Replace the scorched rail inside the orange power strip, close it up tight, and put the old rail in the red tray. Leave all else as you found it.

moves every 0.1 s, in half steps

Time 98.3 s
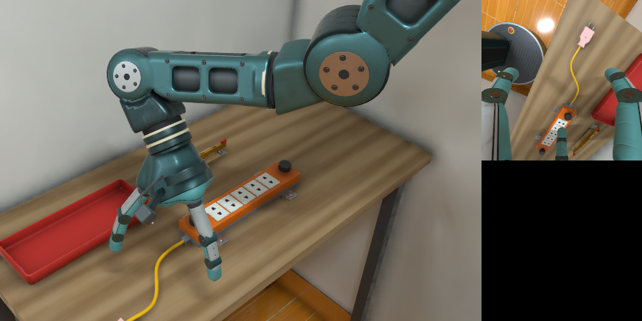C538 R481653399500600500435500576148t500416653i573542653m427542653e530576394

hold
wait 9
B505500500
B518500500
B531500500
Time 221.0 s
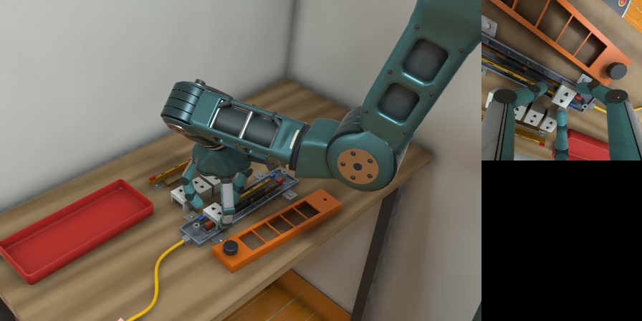C538 R497677441500600500427500432057t500463653i532519652m468519653e543612400

R499522502
hold
R500502500
hold
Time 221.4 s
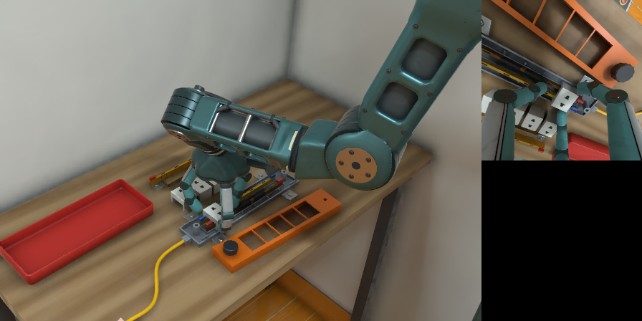C538 R497679442500600500427500432057t500463653i532519652m468519653e542612400

hold
Rt500505500i496498500m505497500
Rt500510500i491495500m510494500
Rt500512500i490494500m511494500
Rt500512500i490494500m511493500
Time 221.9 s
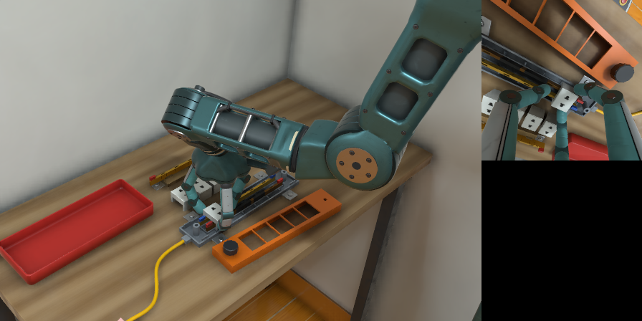C538 R497679442500600500427500432043t500472653i527515653m474515653e542612400

Rt500512500i500500499m501500499
Rt500501499i496497498m506497497
Rt500504496i487492494m514492493
Rt500511493i476486489m525486488
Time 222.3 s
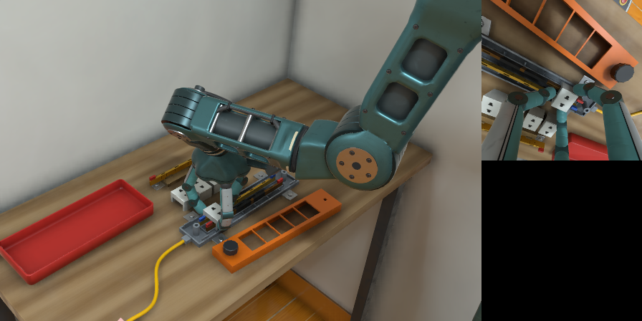C538 R497679441499600500427500432036t500479651i526515653m475514653e542612400

R500500500t500519489i469482482m532481481
Rt500515492i469482482
R500496500m532482481
R500490500
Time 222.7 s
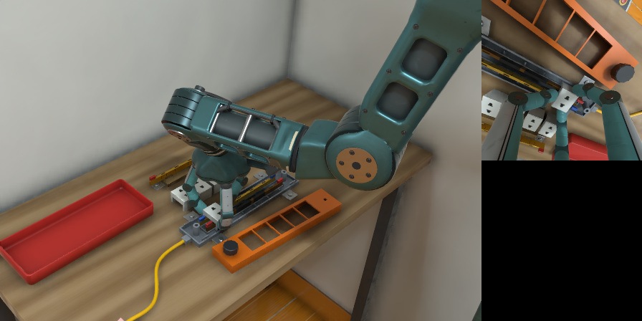C538 R497679442499600500427500432031t500484649i525514652m476514653e542612400

R500482500t500513493
R500474500
R502474500
R502472500
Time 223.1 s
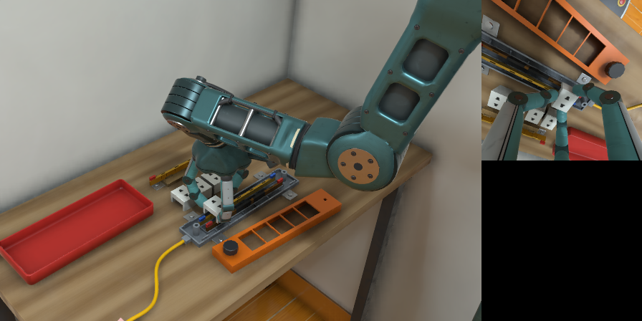C538 R497674441499600500427500432031t500485649i525514652m476514653e543612400

R502472510
R510478531
R518484553498500500500
R525490572
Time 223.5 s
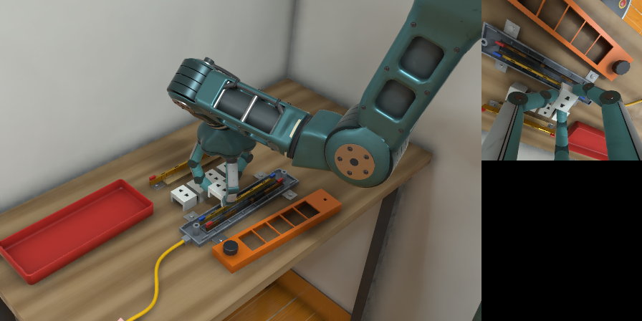C538 R499670449499600499427499432031t500485649i525514652m476514653e543612401

R528494584498500500500
R529498588499500502500
R529504588t500512494i468483482m532483481
R529508588500500502500i468483482m533483481
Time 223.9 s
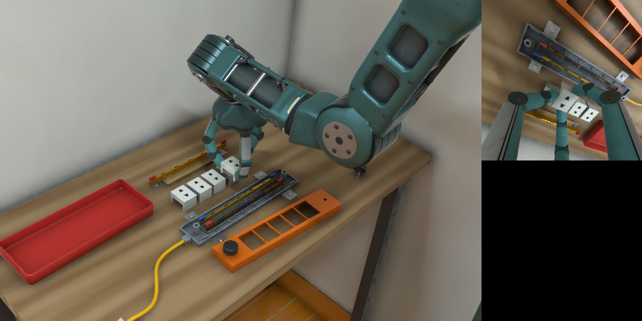C538 R505670467498600498427497432031t500485649i525514652m476514653e541610409

R528512584500500502500i468484482m533483481
R525516572i468484482m533483481
R518524553500500500500i468484482m533483481
R509534527500500500500i468484482m533483481
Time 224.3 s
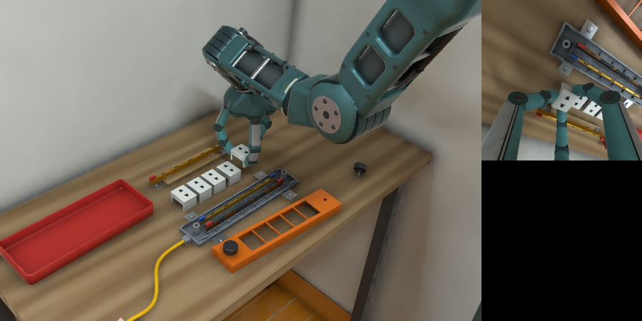C538 R510674480497600497427496432031t500485649i525514652m476514653e539607418

R502538508i468484482m533483480
R500532498i468484482m533483480
R498518499i468484482m533484481
R500508500i468484482m533484481
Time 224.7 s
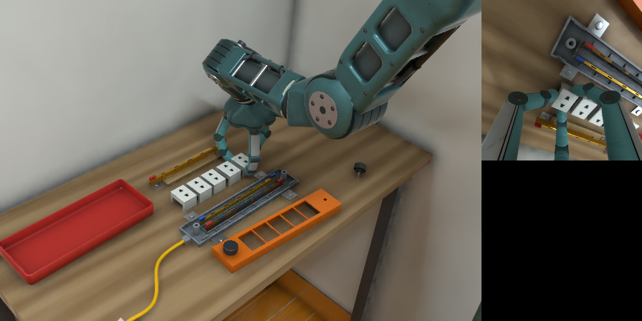C538 R510680480497600497427496432031t500485649i525514652m476514653e538606419

R500502500i468484482m533484480
Ri468484482m533484480
Ri468484482m533484480
Rt500507497i479490491m521490490
R500500500t500501499i496498499m504498499
Rt500499500i501500500m499500500
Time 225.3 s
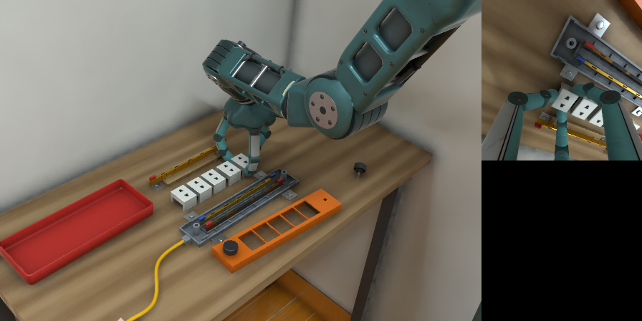C538 R510680480497600497427496432032t500484649i526515653m476514653e538606419

Rt500499500i501501500m499501500
Rt500498500i501501500m499501500
Rt500497500i501501500m499501500
Rt500488501i505503499m495503499
Rt500487502i506503499m495503499
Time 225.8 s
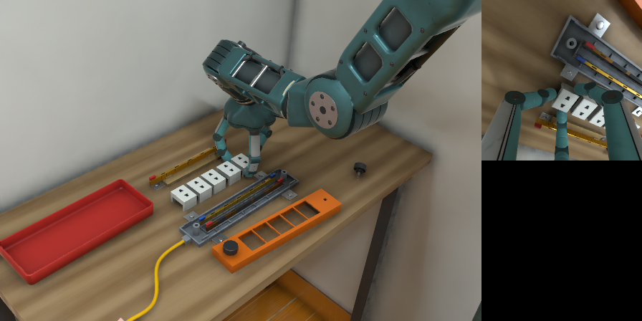C538 R510680480497600497427496432040t500479649i529517653m473516653e538606419

Rt500488503i504502500m497502500
Ri500500501m499500500
R500496500t500496501i497498500
R500484500m501499500
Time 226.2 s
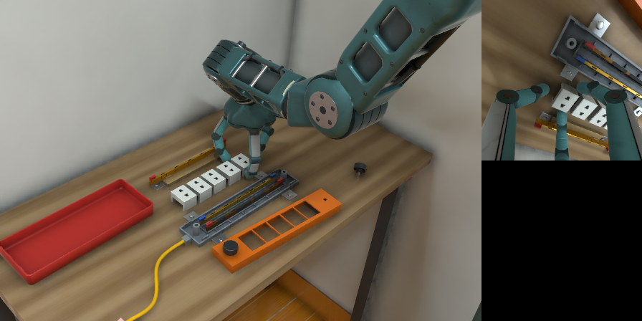C538 R510680480497600497427496432053t500467652i531518653m469518653e538606419

R500472500
R500466500
R500470500t500500501
R500482500
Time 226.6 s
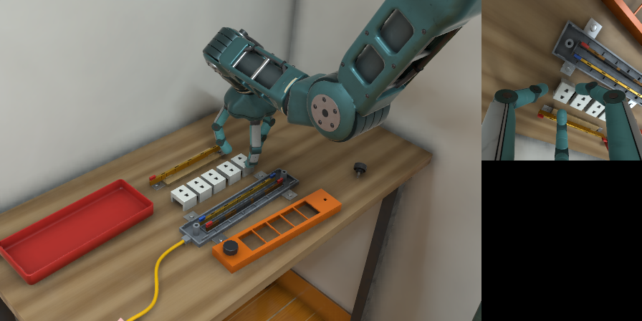C538 R510674480497600497427496432052t500466652i530517652m470517653e539607418

hold
hold
R501498489518526514500t500502500i499499500m502499500
R503494481536554526500t500508500i494497500m507496500
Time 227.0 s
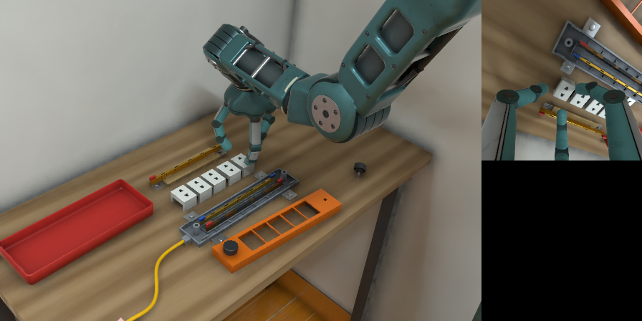C538 R509673480494600501423496436051t500466653i529517652m470517653e540608416

R505492470531582531500t500513500i490494500m511494500
R502490468515598533500t500513500i490494500m511494500
R498492468503608536500t500513500i490494500m511494500
R498496469497608538500t500506500i490494500m509495500
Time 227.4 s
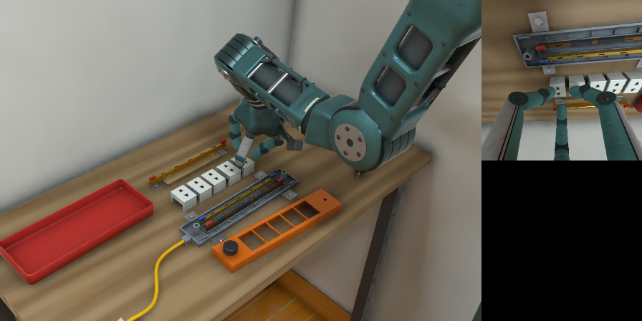C538 R509671474481595525402482494025t500481653i519511652m482511653e546611408

R500498469492608541500t500506500i496498500m505497500
R502498468489606546500i495497500m504498500
R502498468485606545500t500505498i496498498m505497497
R502498468478604543500t500501500i497499500m502499500
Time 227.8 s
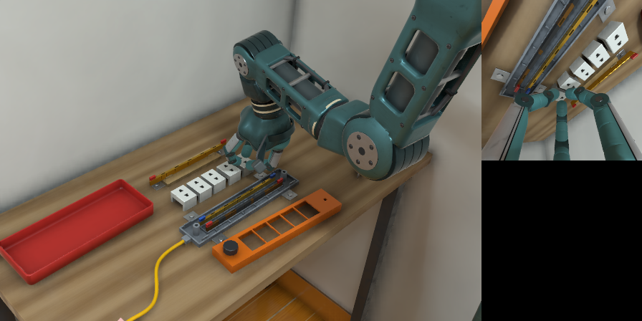C538 R509670468475590536433457561011t500487653i513507652m488507653e550613405

R498500469471604538500
R497502472463604534500
R497502472460604529500t500499500
R501502471459604525500
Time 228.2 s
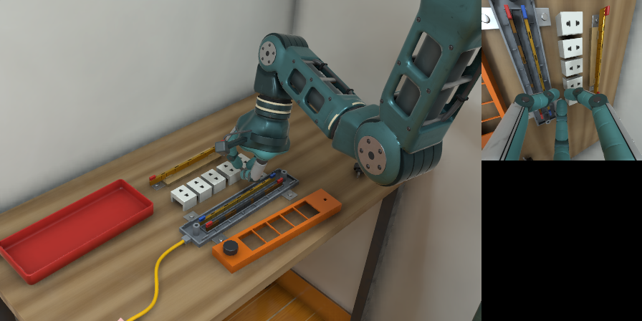C538 R509671462479593532504468595010t500487653i512507653m489507653e554613402

R500504469460606523500
R498506469461608518500
R498508469464604513500
R497506474469598508500
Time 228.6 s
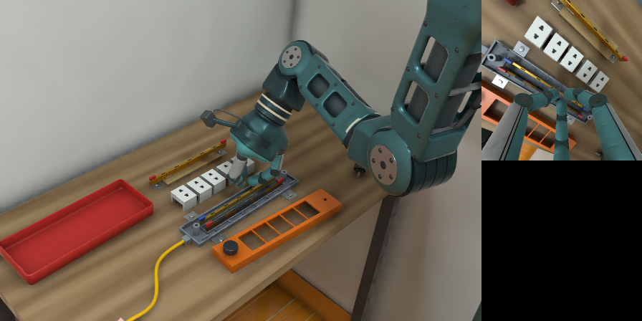C538 R509672455487597519571496570010t500486653i512507653m489507653e557614397

R498506478474580503500
R500506484477562498500
R499506490482542494500
R499504494483528492500
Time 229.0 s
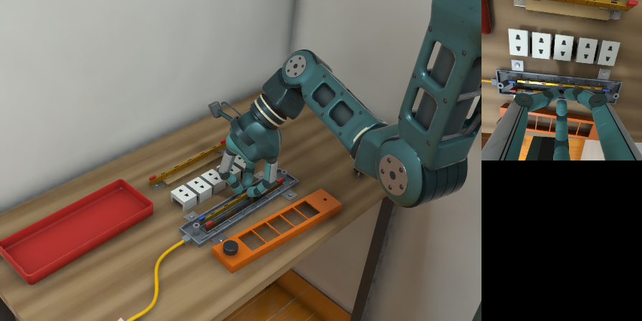C538 R509673451494600507595504530010t500486653i512507653m489507653e559614394

R499502496487516491500
R500502498489508490500
hold
hold
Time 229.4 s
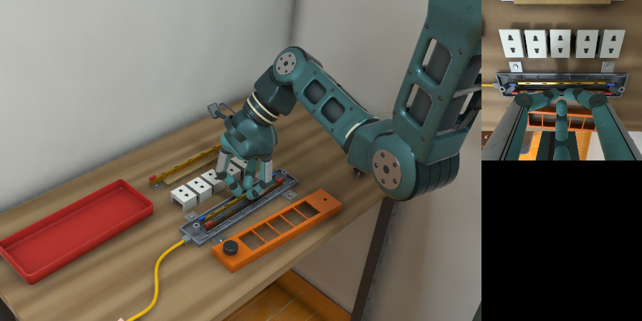C538 R509673451500600500597500523010t500486653i512507653m489507653e557614397

R502500500500500500500
hold
hold
R500508500
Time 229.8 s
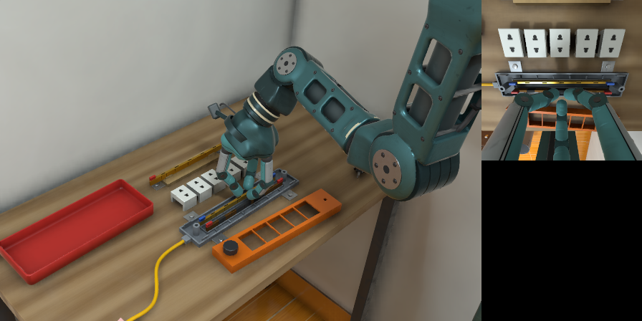C538 R509673451500600500597500523010t500486653i512507653m489507653e557614396

R500518500
R500522500
R500518500
R500514500
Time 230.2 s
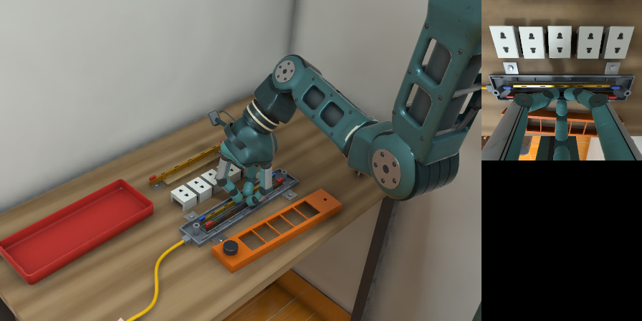C538 R509677451500600500597500523010t500486653i512507653m489507653e557614397

R500514500
R500512500
R500512500
R500512500
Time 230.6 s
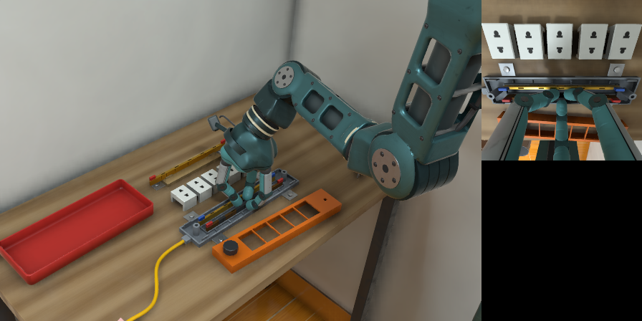C538 R509680451500600500597500523010t500486653i512507653m489507653e557614397

R500512500
hold
Rm499501500
R500506502
hold
Rt500501501
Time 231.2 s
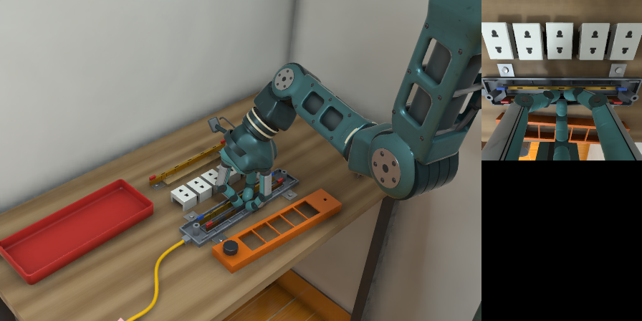C538 R509681451500600500597500523009t500488652i511507652m489506652e557614397

Rt500502499i496498498m503498498
Rt500504498i493496496m506496497
R500502500
R500496500
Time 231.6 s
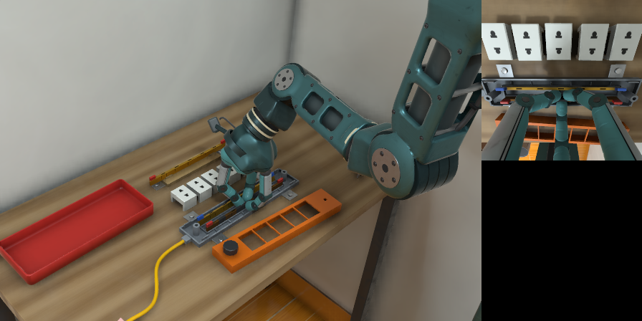C538 R509681451500600500597500523006t500489651i510506651m490506652e557614397

R500490498
R500486498t500501499i497498498m504498498
R500478500i498499499
R500472500t500501500
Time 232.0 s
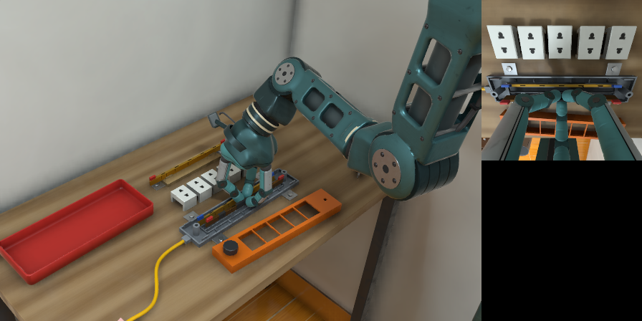C538 R509677451500600500597500523005t500489651i508505651m489506652e557614397

R500468500
R500466500
R500470500
R502480500
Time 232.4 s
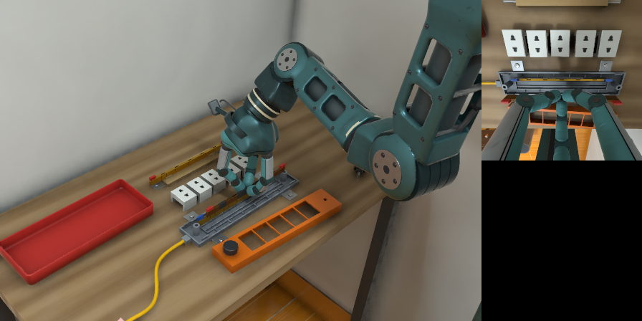C538 R509671451500600500597500523005t500489651i508505651m489506652e557614396

R500490500
hold
hold
hold
R473492492
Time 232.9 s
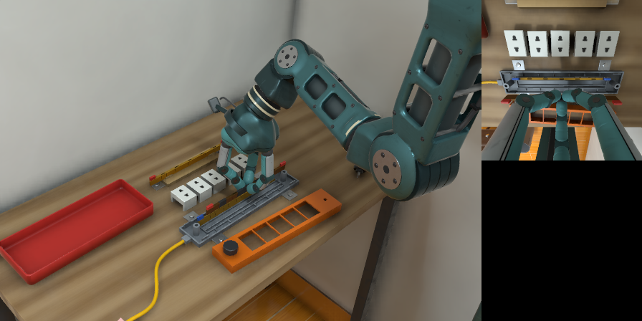C538 R509670451500600500597500523005t500489651i508505651m489506652e557614396

R445486485
R412482477500498500500
R392484472
R381486469500498500500
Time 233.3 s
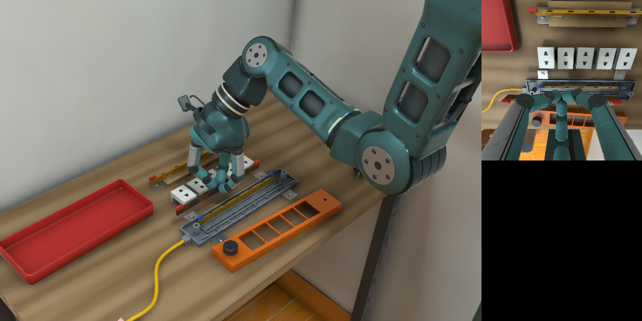C538 R494667447500600500597500524005t500489651i508505651m489506652e553613400

R380490467m505497498
R381494469500498502500t500502499i497498499m506497497
R382500468i496498498m507496496
R382504468499498502500
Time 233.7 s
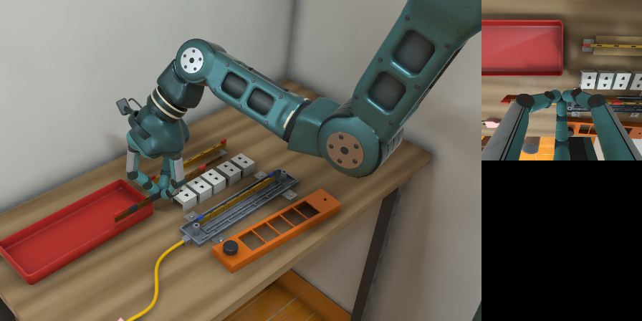C538 R469666440501600500597499525005t500490651i508505651m489506652e539610406

R382508468498496500500m507496497
R385512471
R394514471500498502500
R415514476
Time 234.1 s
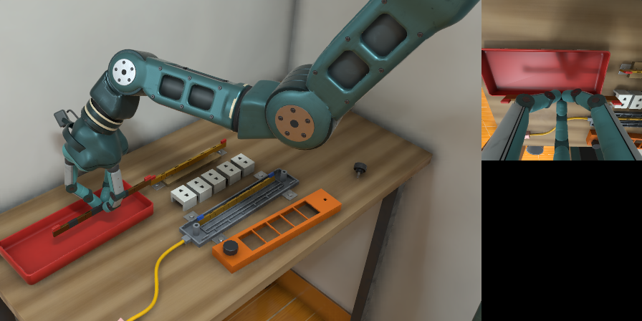C538 R446669434501600500596499527005t500490651i508505650m489506652e521602410

R436512483
R458510490
R472508495
R485506498i498499499m505497497
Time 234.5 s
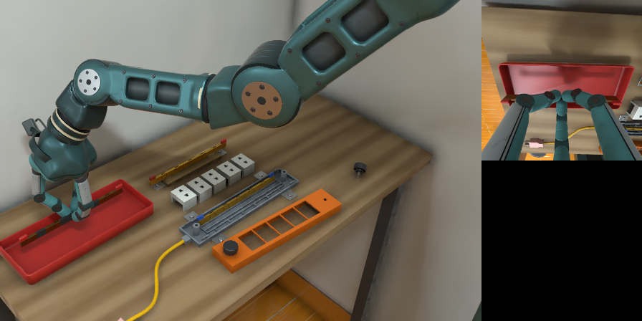C538 R436671431500600500596500527005t500490651i508505650m489506652e511596411

R491504498t500501499
hold
Rm504497498
hold
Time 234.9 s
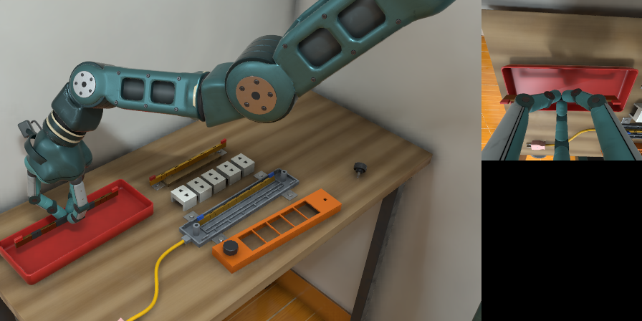C538 R434671430500600500596500527005t500489651i508505651m489506652e510595411

R500500500500498500500
hold
hold
R517498516500502500500
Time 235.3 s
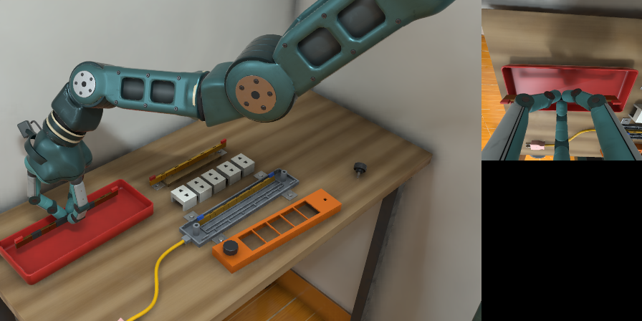C538 R434671430500600500596500528005t500490651i508505651m489506652e510595412

R535498530500504500500
R545506538500506500500
R540516537500506500500
R525530525
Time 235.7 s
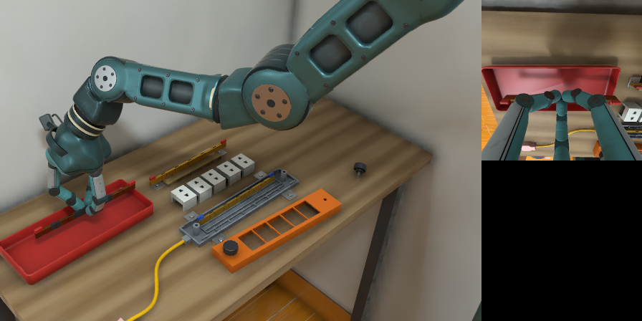C538 R442673437500600500597500524005t500490651i508505651m489506652e516599413

R509542510
R500540502
R500528500
hold
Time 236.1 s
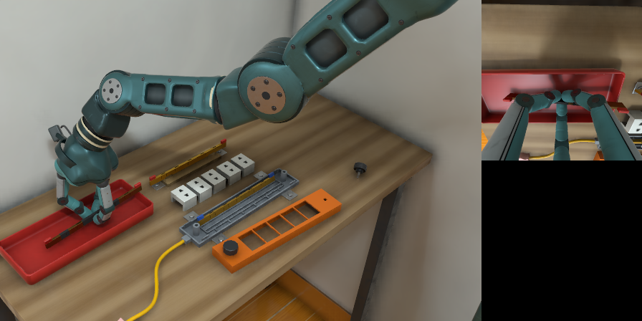C538 R443680439500600500597500524004t500490651i508504650m489506652e514597415

hold
Rm505497497
hold
hold
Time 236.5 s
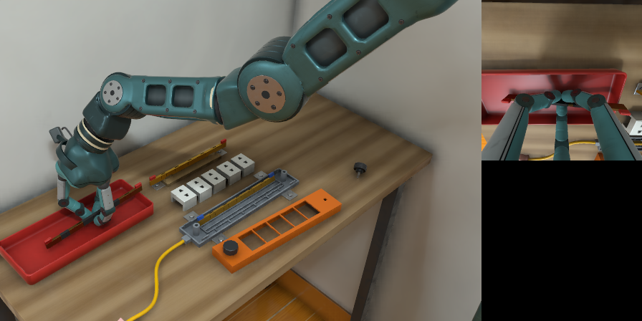C538 R443680438500600500597500524004t500490651i508504650m489506652e514597415

R500502500t500499500i501500500m503498498
Rt500495501i505503501m499501499
Rt500493501i507504502m496502500
Rt500494502i507504503m496502501
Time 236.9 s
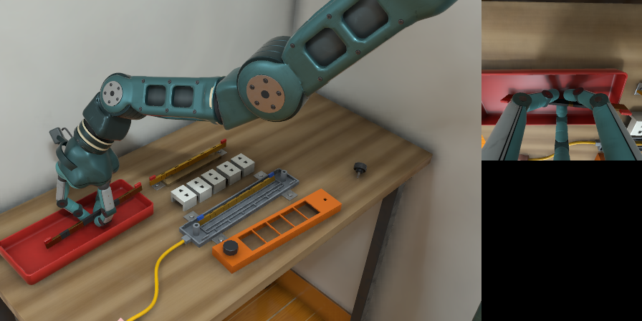C538 R443680438500600500597500524013t500485652i512507651m487507652e514597415

Ri505503502
R500498500i502501501
R500484500
R500470500
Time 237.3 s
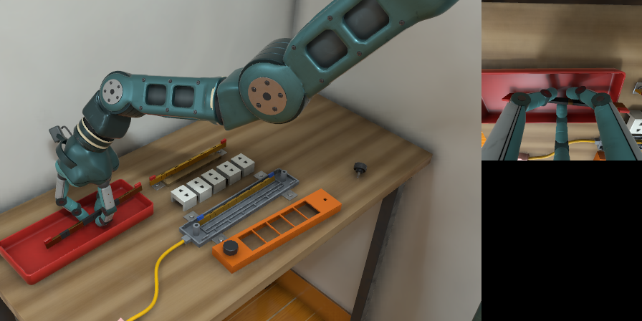C538 R443678438500600500597500524018t500483653i515509653m485509653e515597415

R498460500
R503458503
R517466518
R537478538
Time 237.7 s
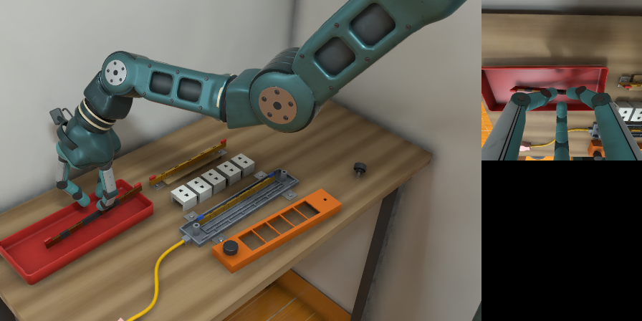C538 R445671441500600500597500524018t500483653i515509653m485509653e518600414

R554486558
R563484571
R569486575
R568486573500502500500
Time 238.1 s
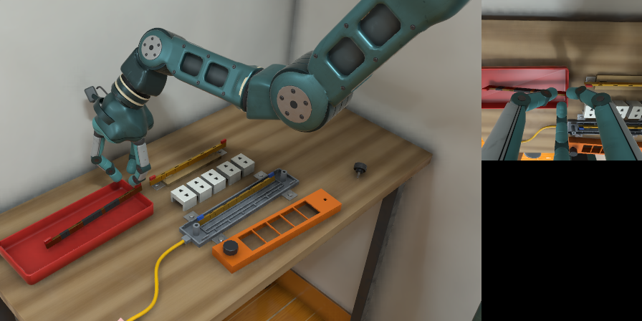C538 R458668455500600500597500524018t500483653i515509653m485509653e525602417

R571490575
R568490573
R569492575
R566494572
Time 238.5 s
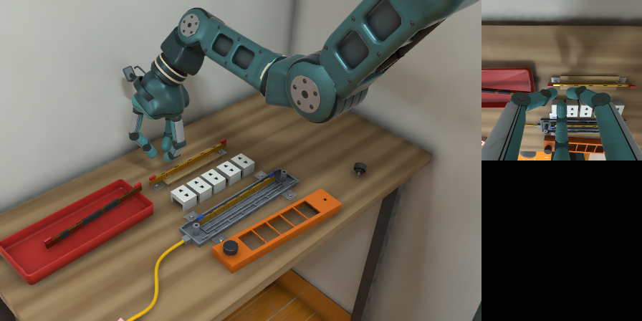C538 R472666470499600500597501523018t500483653i515509653m485509653e532603423

R557496562500502498500
R543498547
R529498532
R518500520
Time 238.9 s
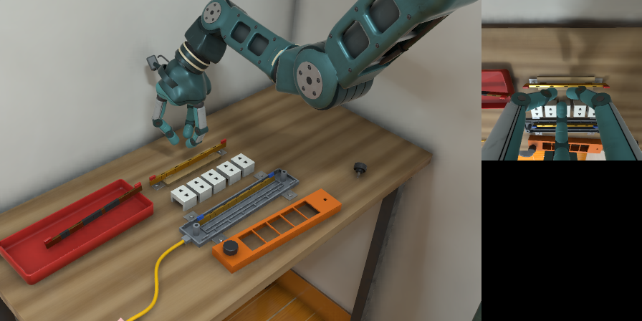C538 R480666479500600500597500522018t500483653i515509653m485509653e534601429

R509500512
R506500507
hold
hold
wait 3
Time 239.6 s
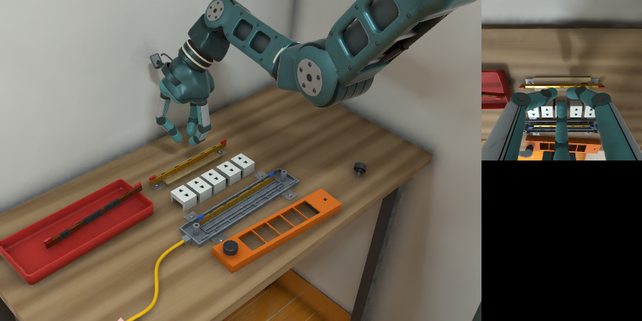C538 R481666480500600500598500522018t500483653i515509653m485509653e535601430

hold
R500500498
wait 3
R501516498
R503532495
R503540495
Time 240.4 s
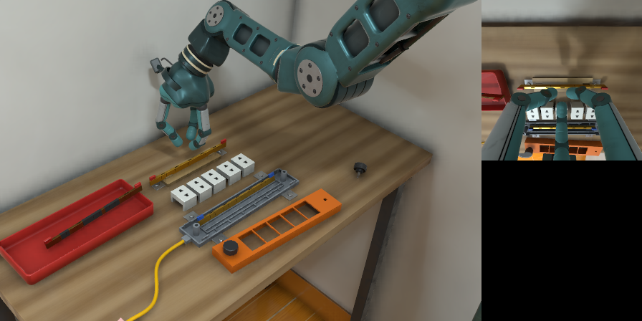C538 R482669479500600500598500522018t500483653i515509653m485509653e535601429

R501538498
R500538500
R500538500
R500528500
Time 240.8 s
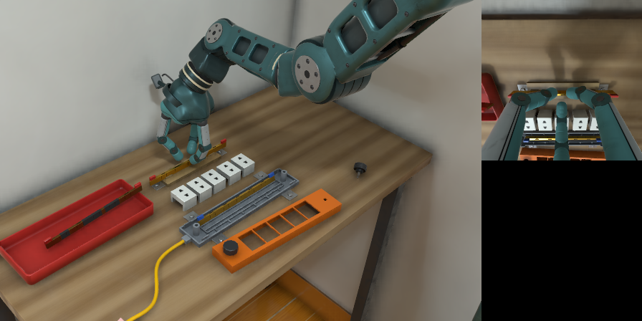C538 R482677479500600500598500522018t500483653i515509653m485509653e534600431

R500518500
R500510500
hold
hold
